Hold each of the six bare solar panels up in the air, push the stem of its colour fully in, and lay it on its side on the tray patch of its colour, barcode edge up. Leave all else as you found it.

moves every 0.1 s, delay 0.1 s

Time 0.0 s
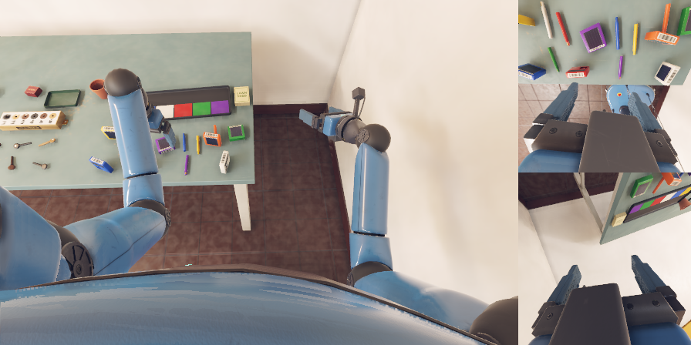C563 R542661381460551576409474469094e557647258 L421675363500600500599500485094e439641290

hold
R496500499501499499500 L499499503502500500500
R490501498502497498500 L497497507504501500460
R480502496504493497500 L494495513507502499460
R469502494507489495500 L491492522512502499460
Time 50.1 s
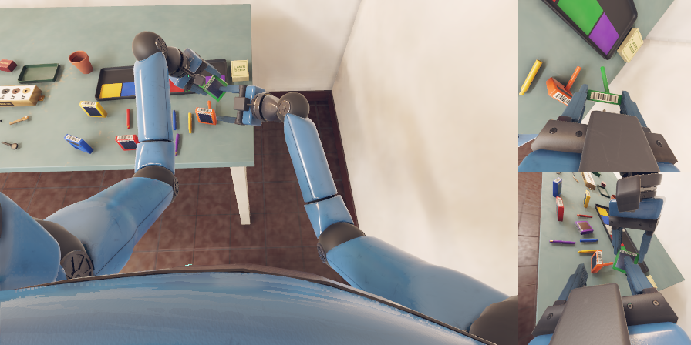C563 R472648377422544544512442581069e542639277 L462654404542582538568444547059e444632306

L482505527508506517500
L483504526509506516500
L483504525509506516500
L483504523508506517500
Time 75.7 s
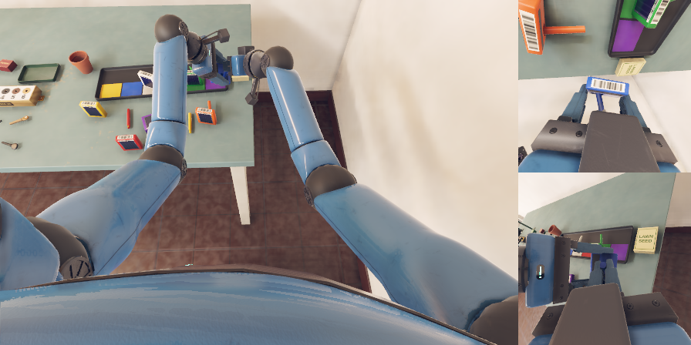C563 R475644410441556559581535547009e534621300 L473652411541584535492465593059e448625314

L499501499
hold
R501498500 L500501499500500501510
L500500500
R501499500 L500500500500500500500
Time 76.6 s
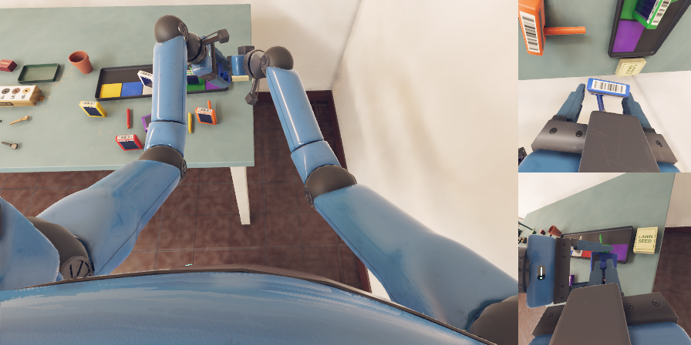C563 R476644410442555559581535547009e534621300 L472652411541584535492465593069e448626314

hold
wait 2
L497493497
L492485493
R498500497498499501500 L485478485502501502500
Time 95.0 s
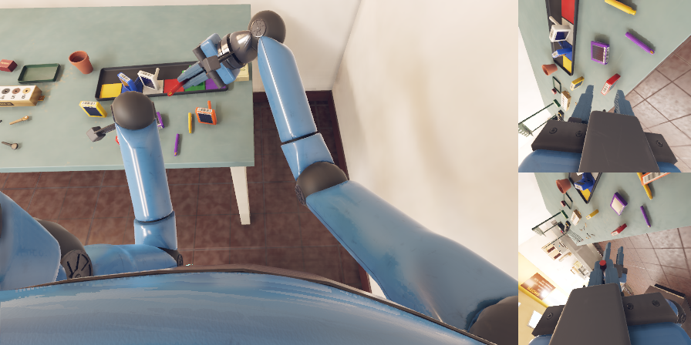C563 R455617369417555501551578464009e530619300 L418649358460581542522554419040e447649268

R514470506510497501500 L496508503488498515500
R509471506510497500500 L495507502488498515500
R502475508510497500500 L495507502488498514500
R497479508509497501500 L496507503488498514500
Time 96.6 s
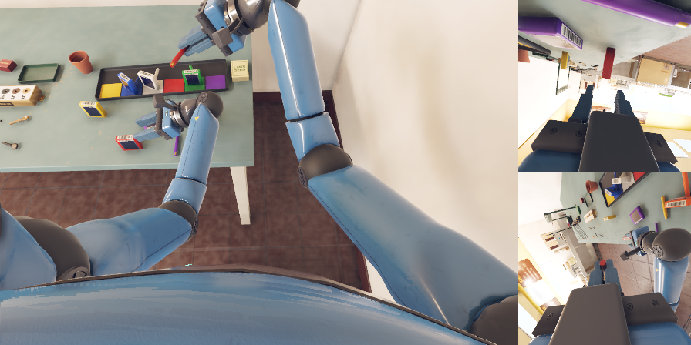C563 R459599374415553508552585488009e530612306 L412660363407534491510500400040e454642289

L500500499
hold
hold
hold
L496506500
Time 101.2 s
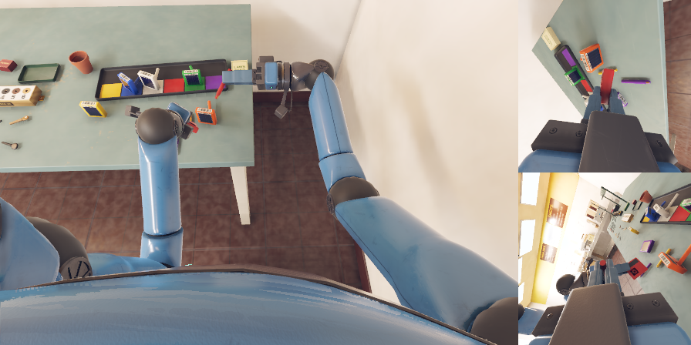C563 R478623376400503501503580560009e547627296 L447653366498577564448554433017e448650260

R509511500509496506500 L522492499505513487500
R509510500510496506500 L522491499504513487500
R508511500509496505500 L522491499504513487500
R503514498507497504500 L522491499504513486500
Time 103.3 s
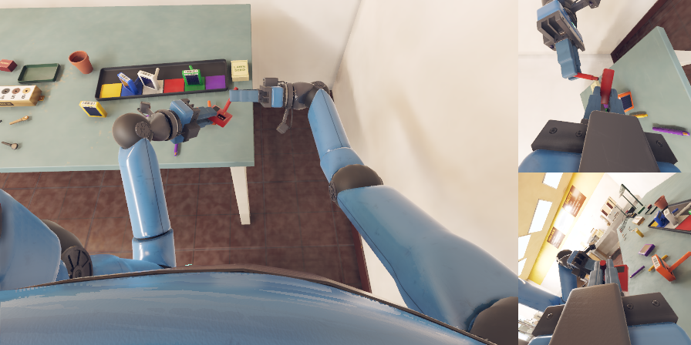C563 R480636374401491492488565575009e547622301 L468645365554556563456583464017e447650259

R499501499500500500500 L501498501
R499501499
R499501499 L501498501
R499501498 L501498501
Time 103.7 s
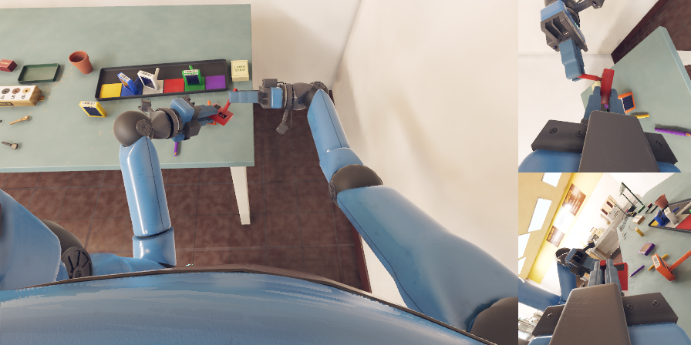C563 R479636373401491491488565575009e547622301 L468644366554556563456583464017e447650259

R499501498 L501498501
L501498501
hold
hold
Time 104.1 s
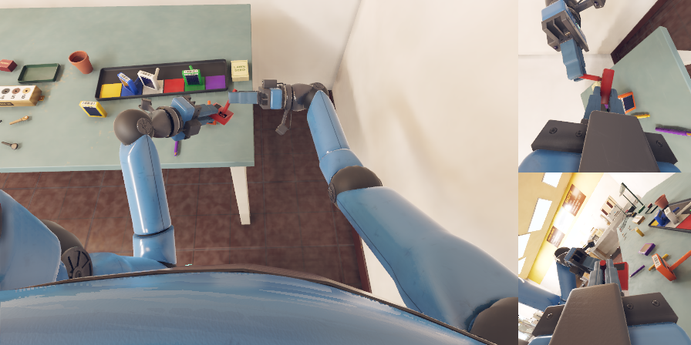C563 R479636373401491492488565575009e547623301 L468644366554556563456582464017e447650260

R498502497 L502497502501500499500
R497504496500499499500 L503495504502500498500
R496505495 L504495504503499498500
R495506493 L504494505
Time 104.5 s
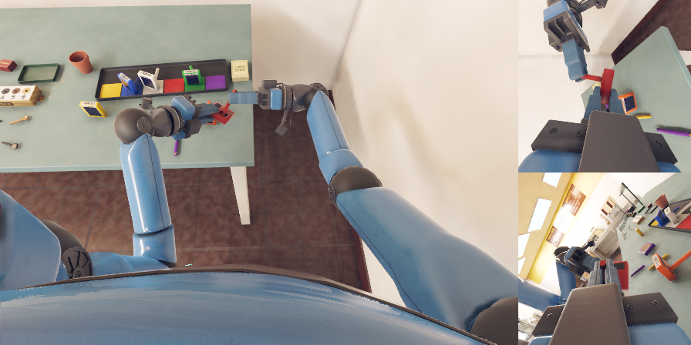C563 R479637373401491492488565575009e547623300 L469643367554556563456583465017e447650261

R495506493500498499500 L504493505
L503494504502499497500
hold
hold
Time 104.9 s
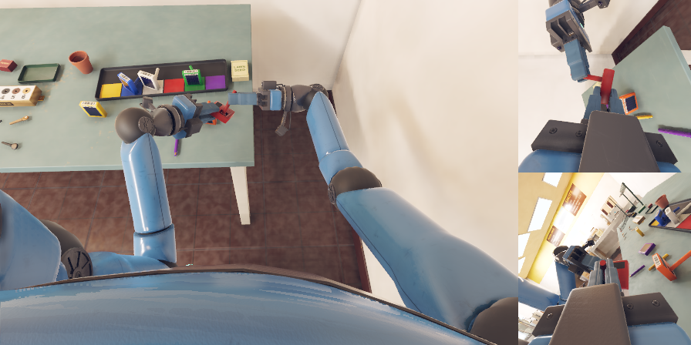C563 R479637372401491491488564575009e547623300 L469643367554556563456583465017e447650261

R496504496 L501496502502499498500
R497502497499499499500 L500498500501500499500
R499500499 L499500499500500500500
R501499501500500500500 L499501498499500500500
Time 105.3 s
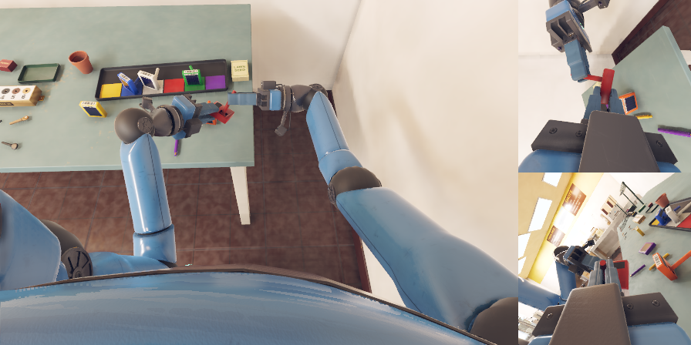C563 R479637372401491491488565575009e547623300 L469643367554556563456583465017e447650261

hold
hold
R501499500500501500511
L500500499
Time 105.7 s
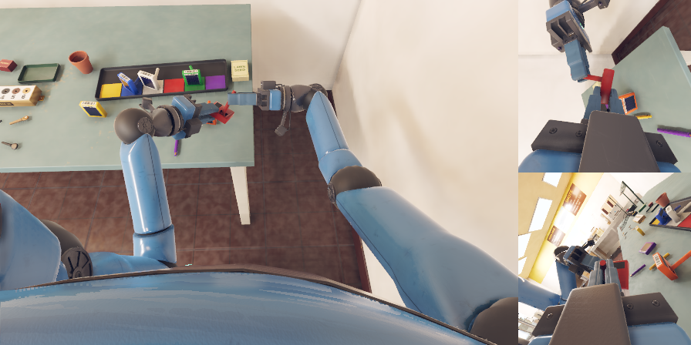C563 R479637372401491491487565575009e547623301 L469643367554556563456583465017e447650261

R500499500 L500500500500500500500
hold
hold
R500500500
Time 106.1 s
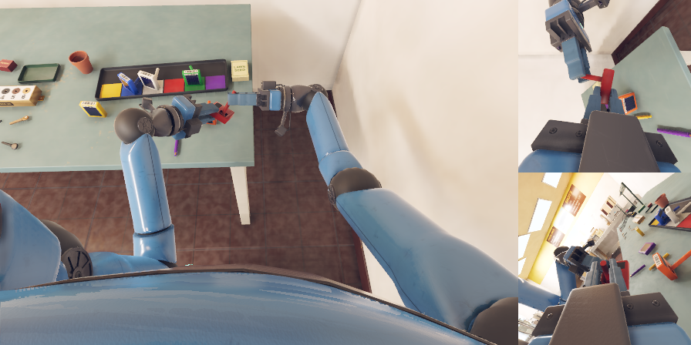C563 R479637372401491492488565575020e547623300 L469643367554556563456583465017e447650261

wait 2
R505502498 L498493505502499501500
R511505497500500499500 L494486512504497503500
R516506495499501498500 L490475522508494505500
R516505494498502497500 L486465531511491507500
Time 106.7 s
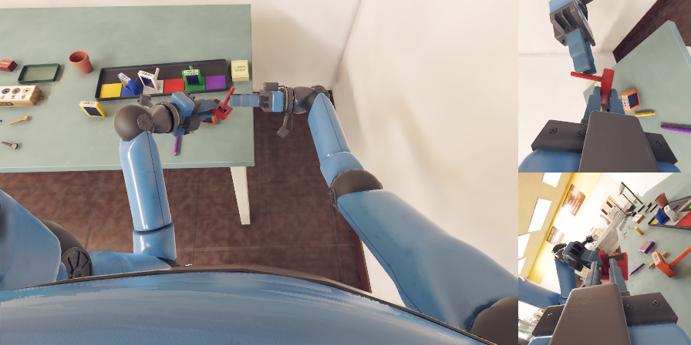C563 R481638372401492492488565575020e548624299 L468641369552555565455583466017e447650263

R510502495496503494500 L482462535512489509500
R504496496495505492500 L479462537512488509500
R501494496495506492500 L477465536511487509500
R500494496494506492500 L475470534510486509500
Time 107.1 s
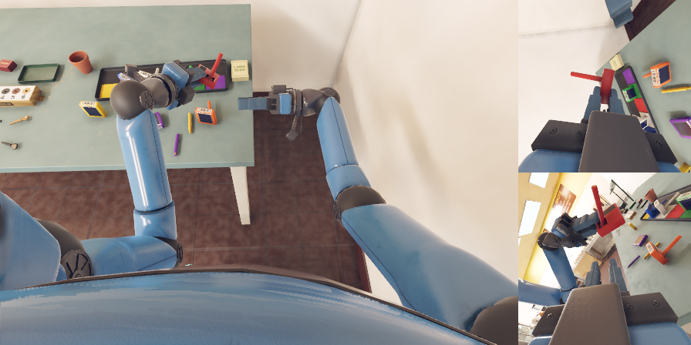C563 R486639370400500497498570571020e550631292 L460625384534548581449582473017e446647275

R500494497494505491500 L475477532509485509500
R500494497494505491500 L474484530507485510500
R500494496494506491500 L473491528505485511500
R500494496495506492500 L473497525504485511500
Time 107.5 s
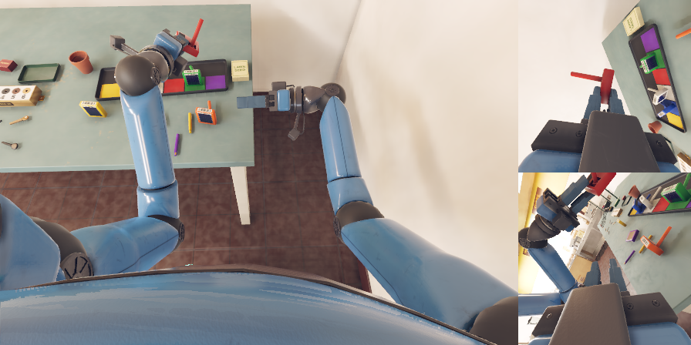C563 R486636368401514505514575564020e551635286 L449614399509540591444578471017e447644285

R500495496495505492500 L473503522503485512500
R500494497494505491500 L474508519501486514500
R501494497494505491500 L477512517500488515500
R501495496495504492500 L479515516500489515500
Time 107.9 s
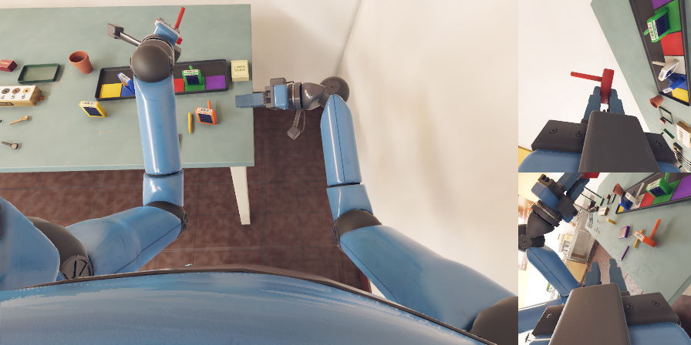C563 R486634367405528512530578556020e550637283 L437615409481535592437568461017e448641291

R500497497497503495500 L482521514498490516500
R500498498498502497500 L484526513496491517500
L487532512494493517500
L491538510493495517500
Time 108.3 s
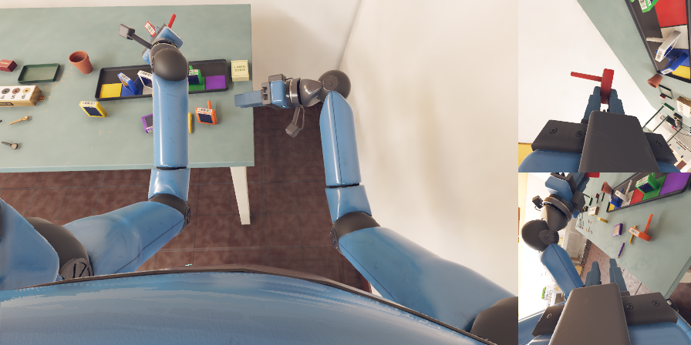C563 R486632365408537515539578549020e549638282 L429623416460531586430550449017e450640293

R500499500500500500500 L494544509491497516500
L496547508489499515500
L498550507488501515500
L500551506488502513500
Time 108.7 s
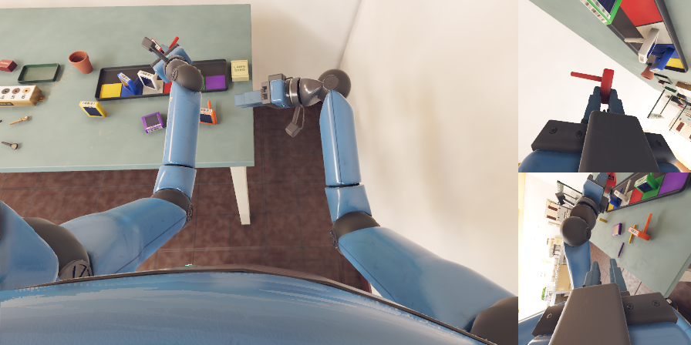C563 R486632365408537515540578549020e549638282 L425642421448530580423524441017e451639295

L500548505489502510500
L501543503492501507500
L501532501496501504500
L501521499498501501500
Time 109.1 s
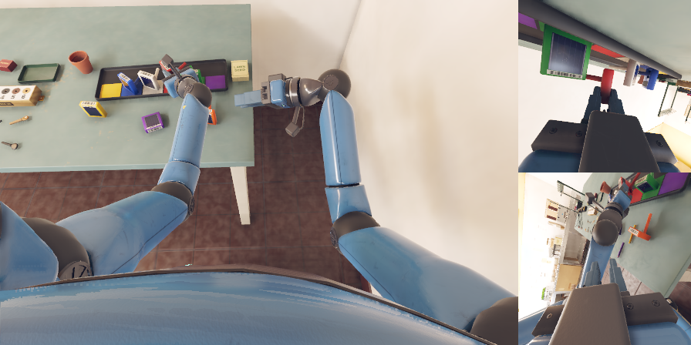C563 R486632365408537515540577549020e549638282 L425663423444533576420501440017e452637299

L500510499
L500504500
hold
hold
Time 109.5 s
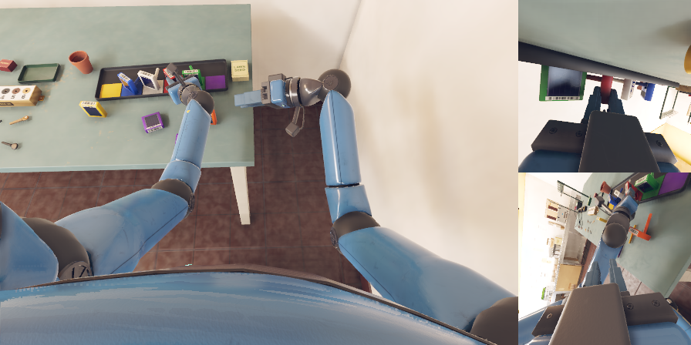C563 R486632365408537515540577549020e549638282 L425670423445534576419499441017e452636300

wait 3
L500500499500500500511
hold
L500500500
hold
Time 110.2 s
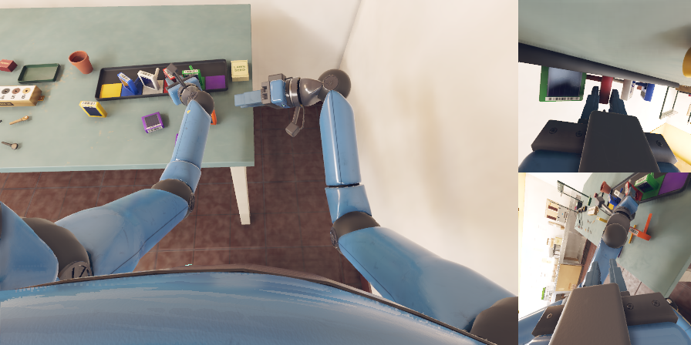C563 R486632365408537515540578549020e549638282 L425670423445534576419500441028e452636300

hold
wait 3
L502493498
R500500500 L504486494
R498500501499500500500 L507477488499501500500
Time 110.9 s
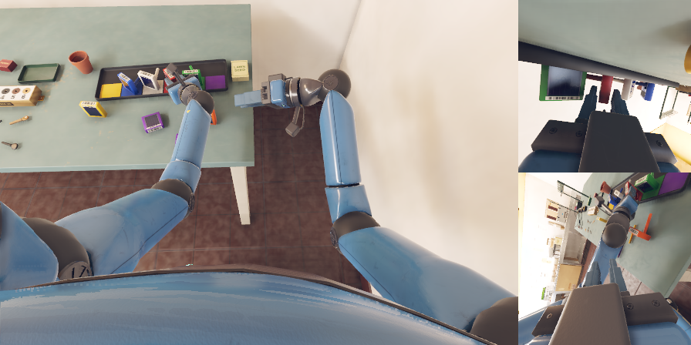C563 R486632365408537515540578549020e549638282 L426669423445534576419500441028e452637299

R493499502498500499500 L510470481499503500500
R485498505495501498500 L512472472497507499500
R477498509491502498500 L514480462495511498495
R471497512489502497500 L516492455494515497500
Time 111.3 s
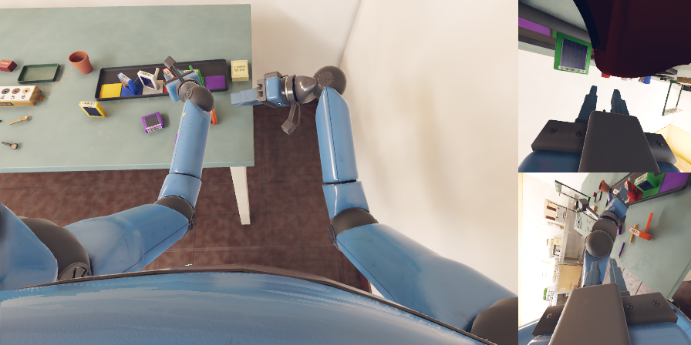C563 R484632366409538514540578547020e547636284 L429659416448536577417499444028e452642289

R468497512488502496500 L517503452494517497500
R468496512488503496500 L516513452494517497500
R469496512488503497500 L516521453494516497500
R471496511489503497500 L515527458494514498500
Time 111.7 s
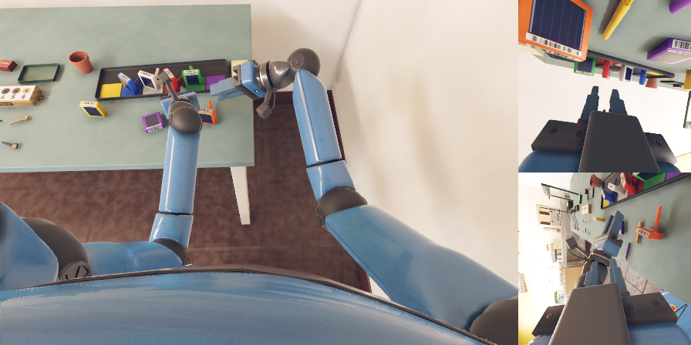C563 R469631372411546509546584530020e540629293 L438658394471546584405499468023e449649267

R474496509491502497500 L512528466495512498500
R482497506494501498500 L508522478497508499500
R491499504496501499500 L504513488499504499500
hold
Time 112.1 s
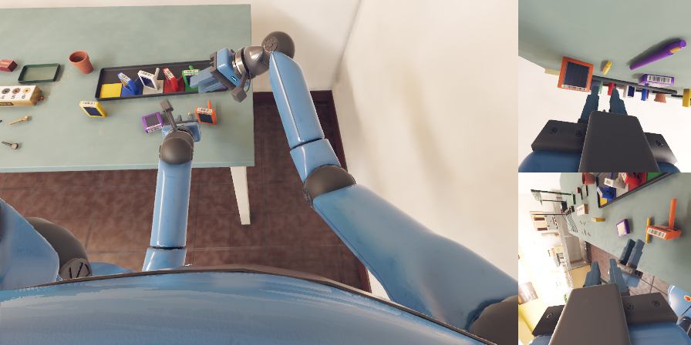C563 R458629376414550505550585516020e534620300 L443668379487552584401500485023e448650251

R500499501 L500502499
hold
hold
hold
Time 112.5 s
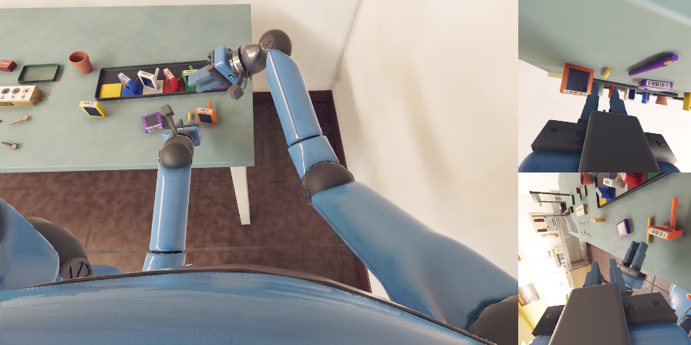C563 R457629377414550505550585515020e533619301 L443670378488553584401500486023e448650249

L500506503
L499512507
L499517509
L499518510
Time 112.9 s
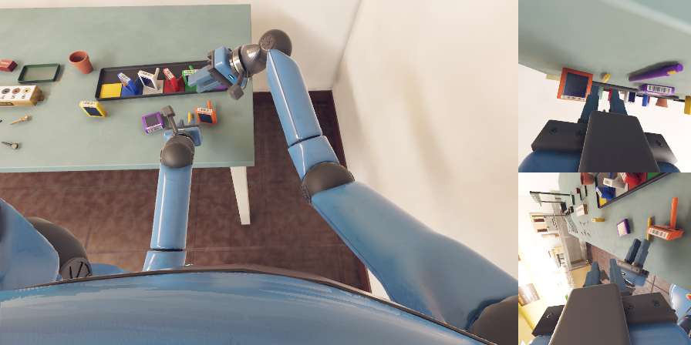C563 R457629377414550505550585515020e533619301 L443673380488553584401500486023e448650251

L499513507
L499507503
R500499499
hold
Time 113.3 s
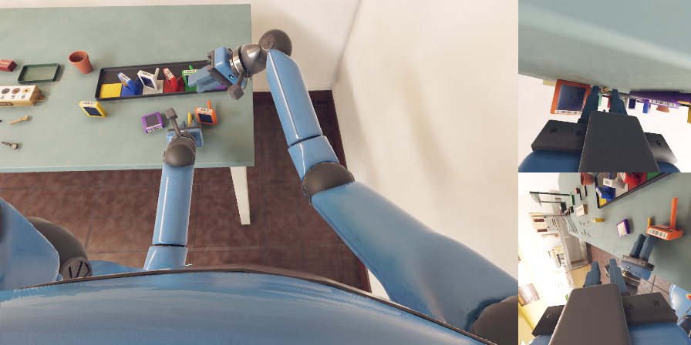C563 R457629377414550505550585515020e533619301 L443679383488553584401500486023e448650253

L500499500500500500477
hold
hold
hold
hold
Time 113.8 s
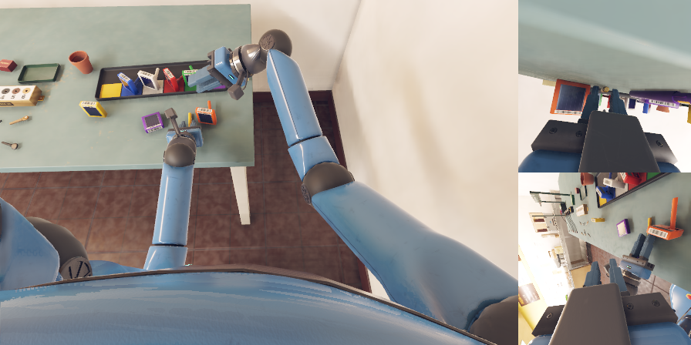C563 R457629377414550505550585515020e533619301 L443679383488553584401500486022e448650253

hold
hold
hold
R500504499499499501500 L501494500
R500511498497499501500 L501487498500501499500
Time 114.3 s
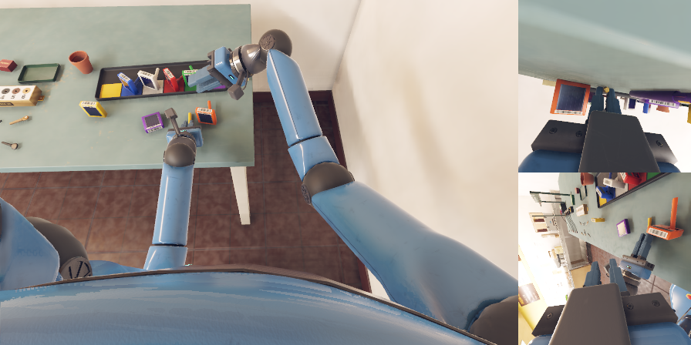C563 R457630377414550504550585515020e533619301 L443679383488553584401500486008e448650253

R499520496495498502500 L503476494500501496500
R499526494493496503500 L505465489500500492500
R500529494492496504500 L508460482501500487500
R500527495492497503500 L511459477502501483500
